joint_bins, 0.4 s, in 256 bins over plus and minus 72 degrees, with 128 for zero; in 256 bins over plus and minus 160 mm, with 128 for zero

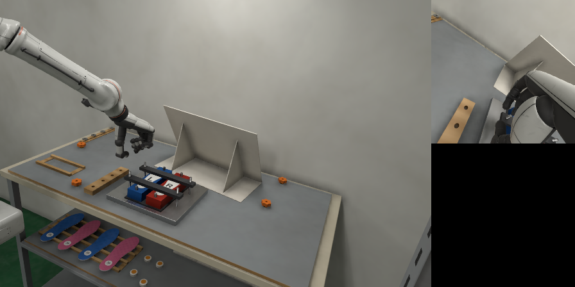R joints 31 3 122 26 28 -57, 551 -211 128, -1 -2 -100, 99 -13 -1, 15, tips 25 41 155, 25 93 157, 9 62 105, -14 57 94, -31 56 84. Torso joints 501. Base. Camera -339 -911 683, 85 36 -39, 43 -90 11

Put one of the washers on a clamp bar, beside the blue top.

104 127 128 84 118 200 28 128 128 128 128 128 128 128 128 128 128 128 128 128 128 128 128 128 128 128
